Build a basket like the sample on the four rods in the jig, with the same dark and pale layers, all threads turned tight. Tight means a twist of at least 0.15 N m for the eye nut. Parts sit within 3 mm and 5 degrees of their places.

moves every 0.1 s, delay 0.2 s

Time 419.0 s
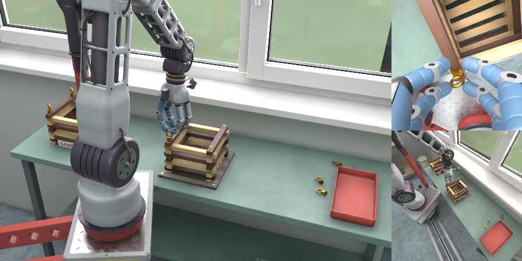C531 R482671544494599490583499445014t518485647i518515646m482515647r482485647e455545489

R490500500497444500500
R490501498497444499500
R491505497497444499500
R491508495498444499500
R493511494498444498500
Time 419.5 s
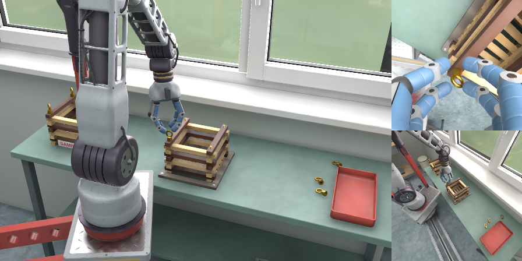C531 R478672545507599484592499539014t518485647i518515646m482515647r482485647e452545490

R494512492499447498500
R496509494499466499500
R498504497500486500500
hold
hold
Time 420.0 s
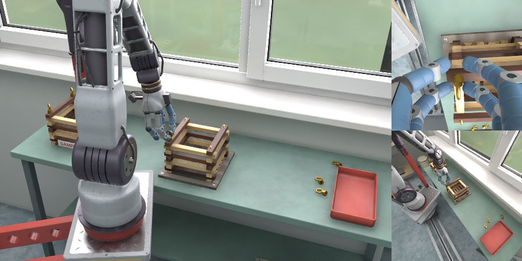C531 R475676542519598492536500593014t518485647i518515646m482515647r482485647e449544487

Rt500495500i500505500m500491499r500509499
Rm500487496r500512496
Rt500496500
R500500500m500487495r500508497
Rm500484492r500511495
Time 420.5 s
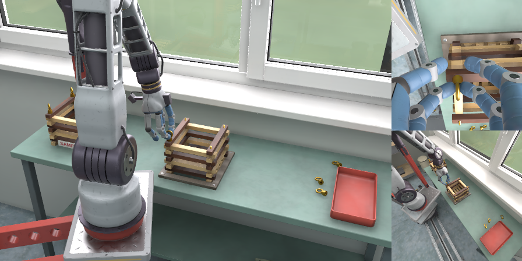C531 R475676542519598493536500593022t518481647i518518646m482509646r482492645e449544487

Rm500483491r500515493
Rr500516492
Rr500516491
hold
hold
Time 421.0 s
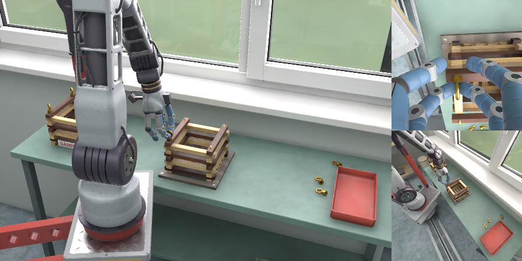C531 R475676542519598493536500593023t518480647i518520646m482508645r482492645e449544487

R503500504500524500500
R505500507500548500500
R508501508499561500500
R509501507500561500500
R510500504500561500500
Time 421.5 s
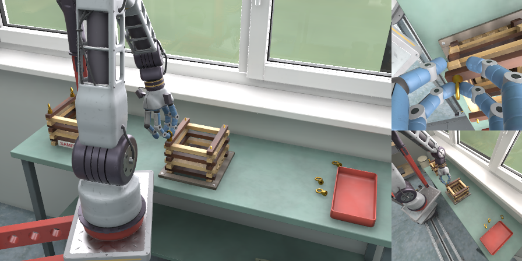C531 R476676544515598486570500571023t518480647i518520646m482509645r482493645e450544491

R511500502500562500500
R511501499500562501500
R511501497500562501500
R510500494500561500500
R509500493499561500500
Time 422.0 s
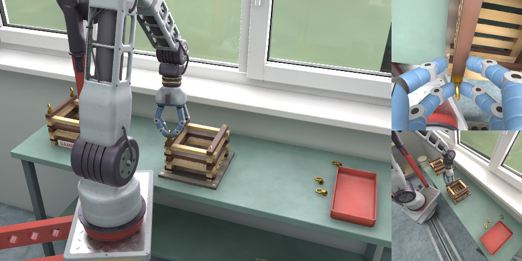C531 R481676545494598481596500472023t518480647i518520646m482509645r482493645e457547498

R507500491500561500500
R505500490500562500500
R503500489500562500500m500492497r500507497
R501500489500561500500m500486495r500512495
R498500489500561500500m500486494r500514494
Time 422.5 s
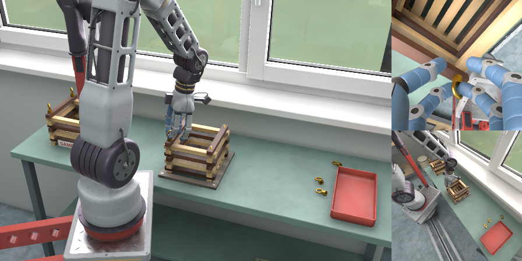C531 R484676542480598496521500402023t518480647i518520646m482509645r482492645e460546493

R497500490500557500500m500485493r500515493
R497500494500538500500m500484492r500516492
Rm500483491
R500501500499503500500
hold
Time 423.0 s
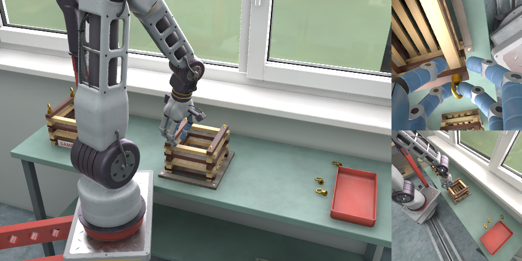C531 R483676538484598513440501420023t518480647i518520646m482508645r482491645e454544482

hold
hold
Rm500497499r500503499
Rm500499500r500501500
Rt500499500i500501500m500501500r500499500
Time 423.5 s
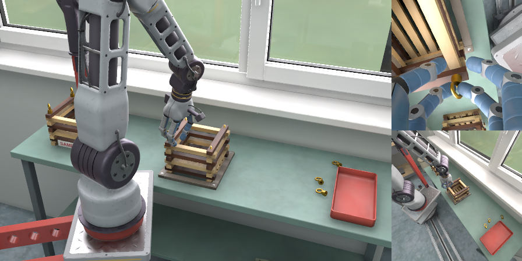C531 R483676538484598512440500420023t518480647i518520646m482508645r482491645e454544482

hold
Rt500498500i500502500m500500499r500500499
Rt500498500i500502500m500501500
Rt500498500i500503500m500502500r500498500
Rt500499500i500501500m500503500r500499500
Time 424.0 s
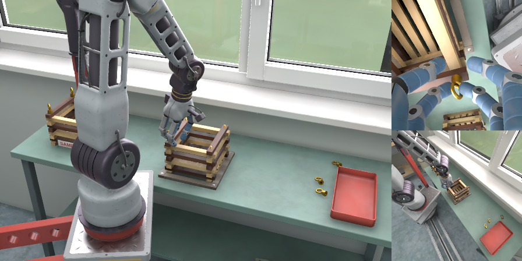C531 R483676538484598512439500421026t518479647i518521646m482510645r482488646e454544482

Rt500501500i500499500
R500500500i500498500r500500499
R501494500
R502484499m500499500
R515480497500490499500m500499500
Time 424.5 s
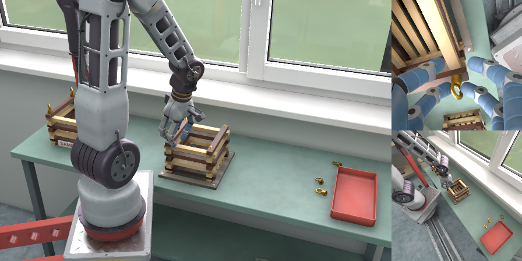C531 R483676538484598512439500421027t518479647i518521646m482513645r482487646e454544482

R538486493499471496500
R557494489499456493500m500504501r500497501
R565498487500450492500m500508501r500493501
R567500486501449492500
R568503486502449492500m500506501r500495501
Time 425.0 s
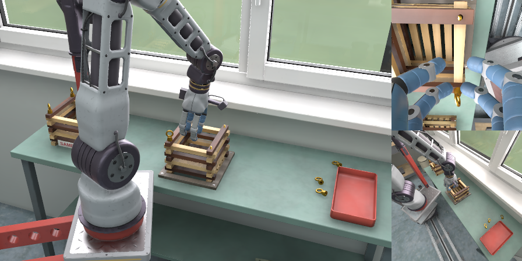C531 R500670534486599505477502403026t518479647i518521646m482513645r482486646e456544482

R567506485504449492500
R567511485505449492500
R565516485506450493500
R563520485506450494500
R561524486507451496500
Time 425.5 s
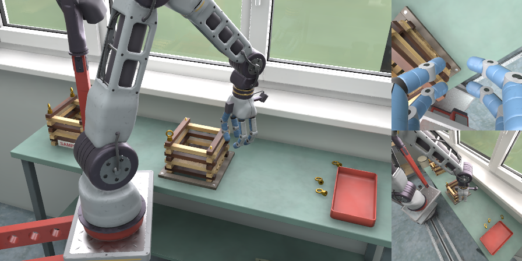C531 R534673527495600503562506421026t518479647i518521646m482520646r482480647e473548488

R559526487507453497500
R559526487507453499500
R560526487507451500500
R561528487507450501500
R560529487507449502500
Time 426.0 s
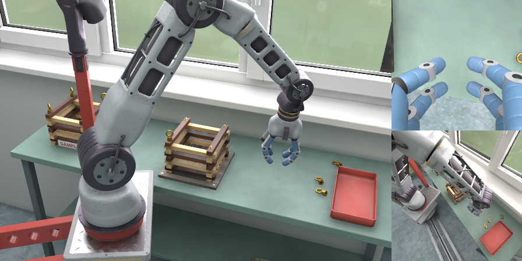C531 R564685520492599511599509495026t518479647i518521646m482521646r482480647e498559490

R553529489506455503500
R534528493504473502500
R516523496502490500500
R504512499
R501505500
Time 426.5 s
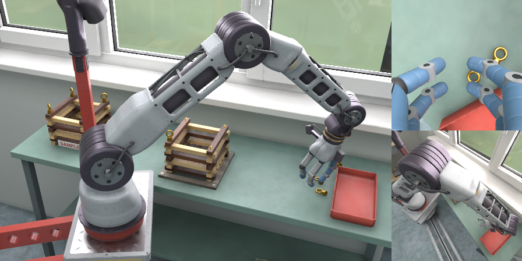C531 R588699514479597511580511559026t518479647i518521646m482521646r482480647e525582490

hold
hold
R499507502
R499515503499500500500
R499518503
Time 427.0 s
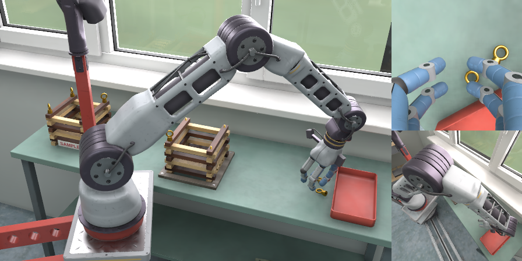C531 R588701514480597511580510560026t518479647i518521646m482521646r482480647e527584490

R499514501
R495508500
R490505498
R485501498
R485498497500500500500
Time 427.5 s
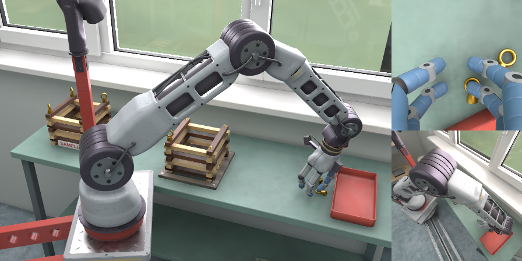C531 R587707515480597510580510560026t518479647i518521646m482521646r482480647e529587491

R494490498498500497500
R506482499497500493500
R514483501495500488500
R517490500494500486500
R511495500495500490500
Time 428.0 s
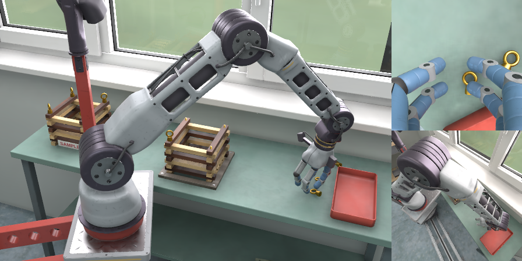C531 R585703514487599508580506559026t518479647i518521646m482521646r482480647e524581491

R505497500
hold
hold
hold
R501510500500498500500
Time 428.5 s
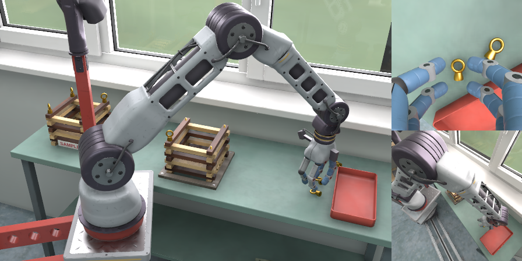C531 R589701514498600502581500559026t518479647i518521646m482521646r482480647e521578493

R502518501500497500500
R501521501
R500515500
R500511500
R501507500
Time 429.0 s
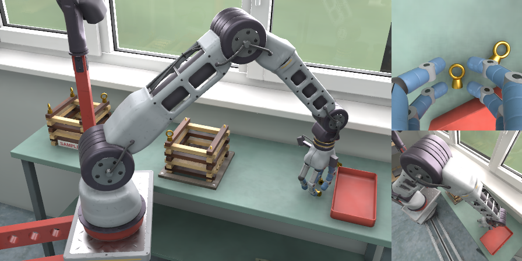C531 R590707514498600502579500561026t518479647i518521646m482521646r482480647e523581494

hold
R500503500
hold
hold
Rt500504500i500497500m500497500r500503500
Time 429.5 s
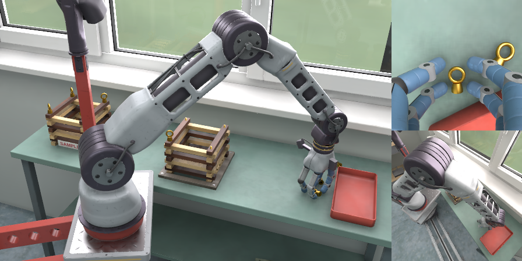C531 R590709514498600502579500561026t518479647i518521646m482521646r482479646e525582494

Rt500505500i500495500m500496500r500504500
Rt500505500
Rt500505500i500495500m500496500r500504500
Rt500505500i500495500m500496500r500504500
Rt500505500i500495500m500496500r500504500
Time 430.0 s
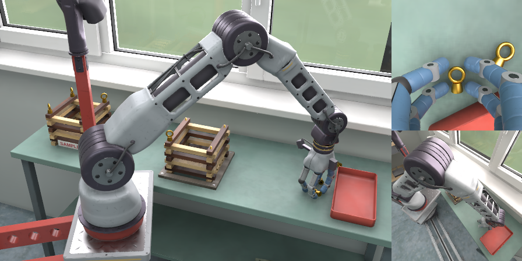C531 R590709514498600502579500561017t518484647i518517646m482518646r482481646e525582494

Rt500505500i500495500m500496500r500504500
Rt500505500i500495500m500496500r500504500
Rt500505500i500495500m500496500r500504500
Rt500505500i500495500m500501500r500499500
Ri500495500m500501500
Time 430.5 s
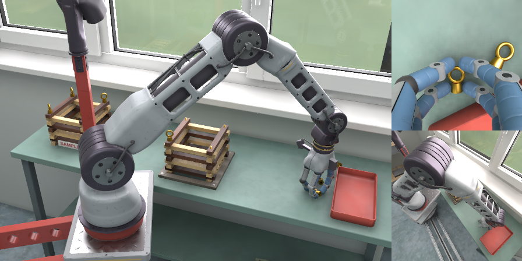C531 R590709514498600502579500561004t518491647i518510647m482515646r482484646e525582494

Rt500503498i500495498m500494498r500506498
R499501500r500506499
R499499500t500507496i500490494m500488496r500512496
R499495500t500511494i500484491m500482493r500518493
R500492500t500512494m500482492r500518492
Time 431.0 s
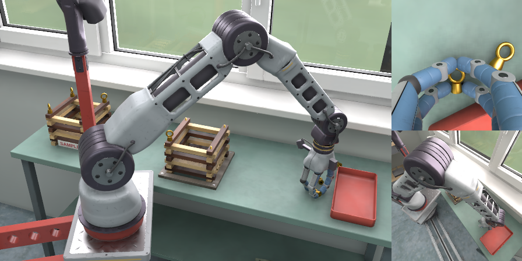C531 R590709514498600502579500561000t518494646i518507646m482514646r482485646e525582494

R501487499502499501500
R501482499505499503500
R494479503511500509500
R482483511519500516500t500508496i500489494m500488495r500514494
R472489518525499520500t500500499i500499499m500497499r500504499
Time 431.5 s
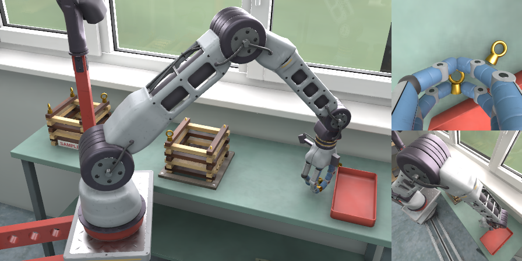C531 R590703514495600507579500562000t518495646i518506646m482512645r482486646e523580492

R467494521528499522500
R465498523529499523500i500499499
R465500523529499523500m500496499
R470504519529499523500
R479511512529500523500
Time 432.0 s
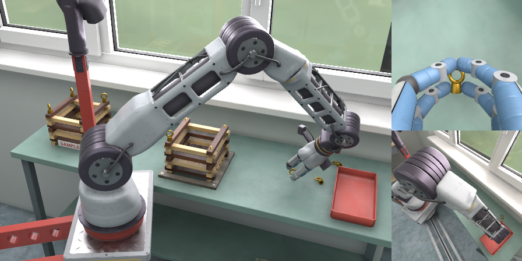C531 R574698525462580547578500563000t518494645i518507645m482513646r482485647e528583485

R489518505526500521500i500498499
R496521501520500517500
R500518499513499511500i500497499
R501512498
R501507498502500502500
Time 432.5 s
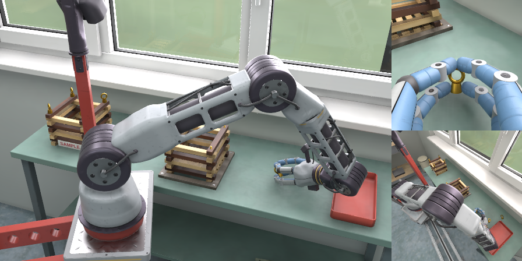C531 R566704530441539571577500563000t518494645i518507645m482513646r482485647e541605480

R501504498t500502499
R502505497
R502504497t500503500i500497499
Rt500504499i500494498m500493498r500507497
R501503499500500499500t500508497i500488495m500487495r500514494
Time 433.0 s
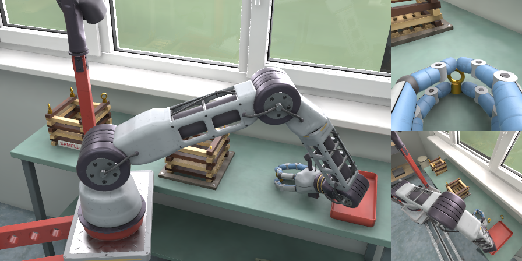C531 R567706529440534572577500564000t518494645i518507645m482513646r482485647e544612479

Rt500511495i500483492m500482492r500519492
hold
hold
Rt500508496i500488494m500486494r500516494
Rt500498499i500499498m500496498r500506497
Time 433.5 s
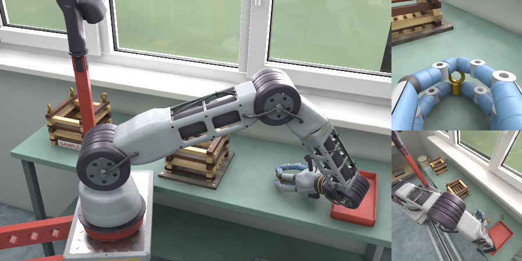C531 R567706529440534573577500564000t518495646i518506645m482512646r482485646e545612479

Rt500486501i500512501m500507500r500496500
Rt500483501i500517502m500511501r500492500
Ri500516502m500511501r500491501
Rm500511501r500490501
R500502500m500510501r500490501
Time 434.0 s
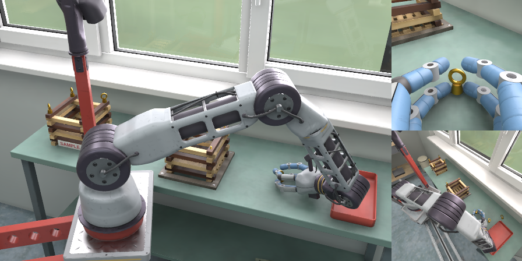C531 R567706529440534573577500564020t518481647i518517646m482517645r482484645e545612479

R500502500m500509501r500490501
Rr500491502
R500501500m500505501
R502499498
R505494493m500502502
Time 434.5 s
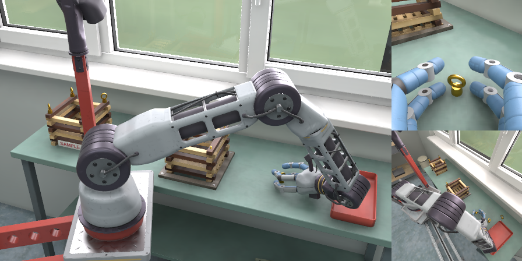C531 R567706528440534573577500564030t518477647i518523647m482526646r482476646e545612478

R506486492493500495500m500498501
R503477497483500486500m500495500r500504500
R497475504477492475500m500495499r500505499
R491480507478477468500r500505499
R490489507483463467500
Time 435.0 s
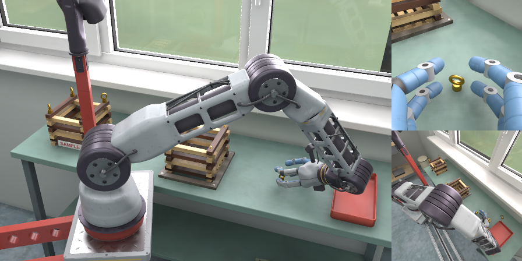C531 R569700526445551566577499564030t518477647i518523647m482526647r482473647e541603478

R490495505489455469500
R492501503492451473500
R492502502493449475500
R493504501494448476500
R494506499496448476500
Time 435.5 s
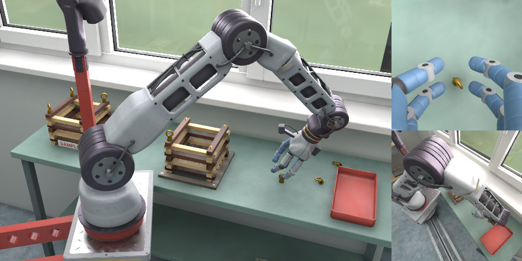C531 R565698527457589516514490598030t518477647i518523647m482524647r482476646e524582494

R496511498498454480500
R498514498501465487500
R499513498502478493500
R500507498501490497500
hold
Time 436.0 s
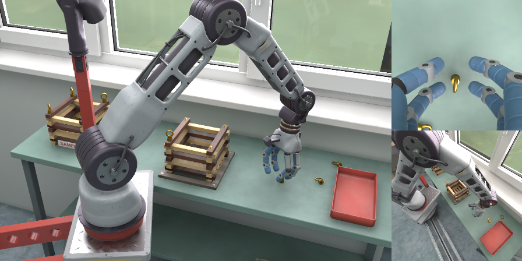C531 R564703526487599491440499580030t518477647i518523647m482524647r482476646e512573503

R500500500500500500500
hold
hold
R500504501500514500500t500502500i500498500m500498500r500501500
R500506502500526500500t500505500i500495500m500495500r500505500
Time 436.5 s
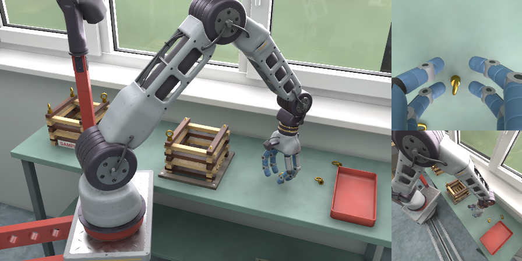C531 R564704526490599491436500577030t518477647i518523647m482524647r482476646e512573503

R501505502500522500500t500505500m500495500
Rt500505500i500495500m500495500r500505500
R500501500500502500500i500496500m500495500r500505500
Rt500507498i500491497m500490497r500509497
Rt500501500i500499500m500499500r500501500
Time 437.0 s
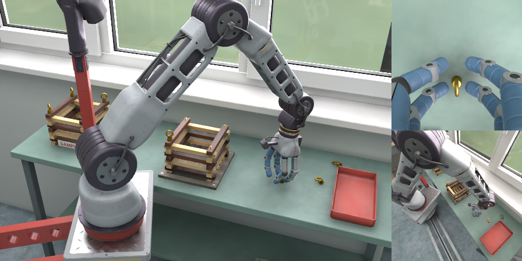C531 R564705526488599494458500591019t518483647i518518647m482518647r482481646e513574503

Rt500496500i500504500m500487496r500513497
Rm500490498
hold
hold
Rm500496498r500504498
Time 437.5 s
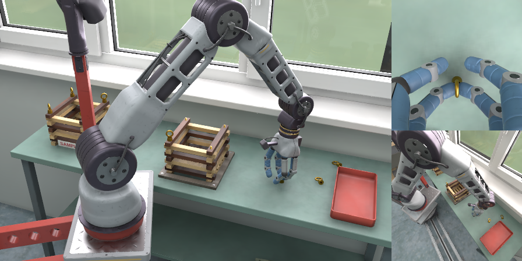C531 R564706526488599494458500591021t518482646i518518646m482506644r482494644e513574503

Rm500494497r500507497
Rm500492496r500509496
Rm500490495r500511495
Rm500488494r500514494
Rm500486492r500514493
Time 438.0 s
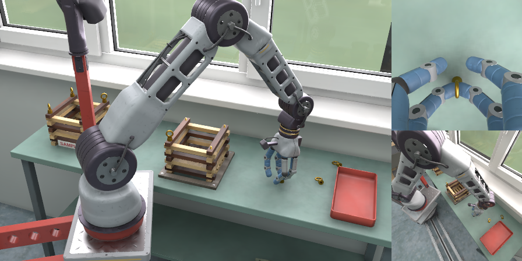C531 R564706526488599494458500591023t518481646i518519646m482505644r482495644e513574503

hold
hold
R500496500
R500492501
R500485501
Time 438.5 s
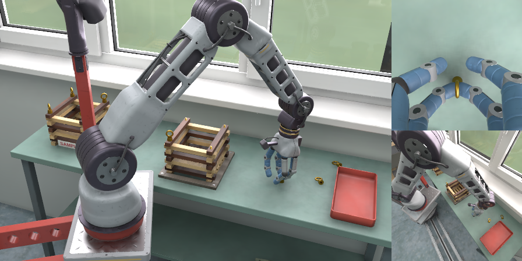C531 R564705526488599494458500591023t518481646i518519646m482505644r482495644e513574503

R498479501500497501500
R490469504500484500500
R479462510500470500500
R468462517500462500500
R462469520500460500500
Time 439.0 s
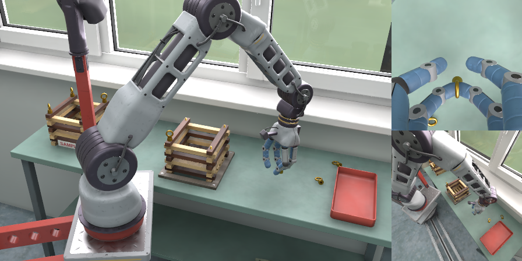C531 R561695527489599493446500584023t518481646i518519646m482505644r482495644e509569502

R459472523500460500500
R459472524500461500500
R460472525500461500500
R459472525500461501500
R458475526500460501500
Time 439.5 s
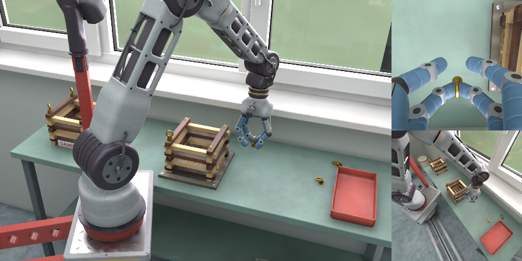C531 R542679538497599487404501530023t518481646i518519646m482505644r482495644e489557503

R458478528500460500500
R456485529500461500500
R454491531500461500500
R453497532500461501500
R453499533500461501500
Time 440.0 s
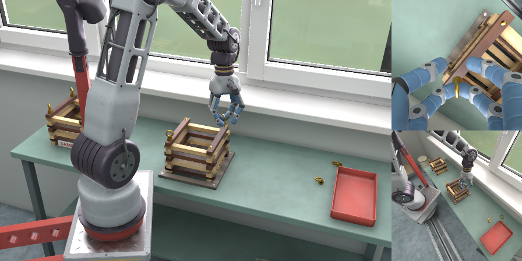C531 R521668552506599487408500461023t518481646i518519646m482505644r482495644e471550501

R453501532500462501500
R455501530501466500500
R465502523501477500500
R477503515501489501500
R489503507500497501500
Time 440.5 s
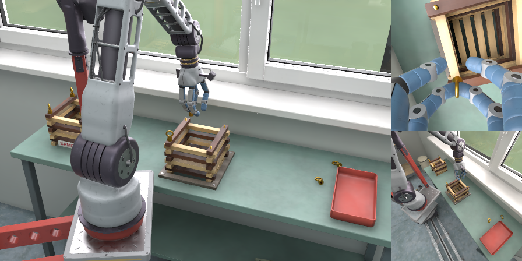C531 R498668568513599493450500413023t518481646i518519646m482505644r482495644e460549504

hold
hold
R501500500
hold
hold
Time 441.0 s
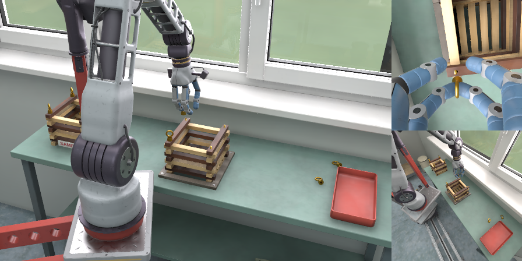C531 R494669571512599493455500411023t518481646i518519646m482505644r482495644e458549506

R504505500
R507509499
R506510499
R502507499
R500505500
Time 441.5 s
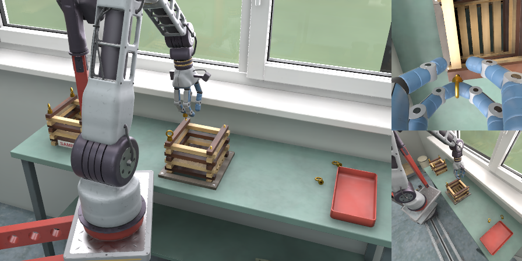C531 R496671571512599493455500411023t518481646i518519646m482505644r482495644e460550507

R500504500
R500503499
R500503499
hold
R500502500500499500500m500496498r500503498
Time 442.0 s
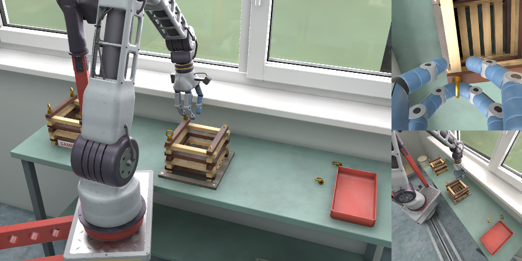C531 R496673571512599494455500411023t518481646i518519646m482505644r482495644e460551508

Rm500494497r500505497
Rm500491496r500507496
Rm500489495r500509495
R499502498501514500500m500487494r500511494
R497502495502537502500m500486493r500513493
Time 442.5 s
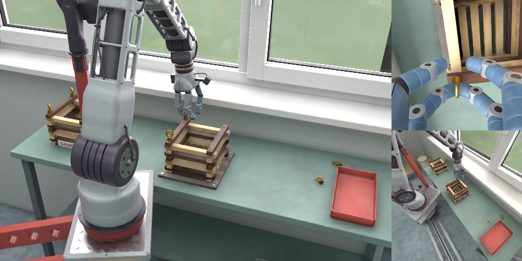C531 R496673571512599494455500410023t518481646i518519646m482505644r482495644e460550508

R495502494502556503500
R493502495503563503500
R491502496504564502500
R491502498504564502500
R490502500504565501500
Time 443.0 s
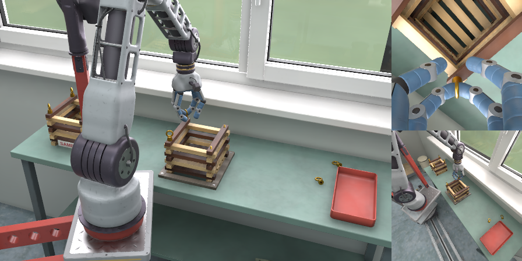C531 R493674568504600493406501466023t518481646i518520646m482505644r482495644e461551508

R490502503504565499500
R491502505503564498500
R492502507502564499500
R494501508501564500500m500496498r500505498
R496501510501565500500m500493497r500507497
